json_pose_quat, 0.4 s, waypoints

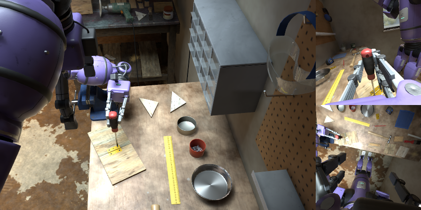R 413 4 623, 0 0 -100, 0 -100 0, 128. L 448 341 176, -17 -98 -9, -99 16 5, 30. Camera 526 -418 1042, 8 68 -73, 99 -11 0
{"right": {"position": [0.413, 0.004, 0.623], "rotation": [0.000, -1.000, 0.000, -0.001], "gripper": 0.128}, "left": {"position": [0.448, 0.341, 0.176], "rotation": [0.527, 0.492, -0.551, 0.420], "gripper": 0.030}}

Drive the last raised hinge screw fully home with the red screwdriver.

{"right": {"position": [0.413, 0.005, 0.623]}, "left": {"position": [0.448, 0.343, 0.174], "rotation": [0.498, 0.509, -0.576, 0.402], "gripper": 0.000}}
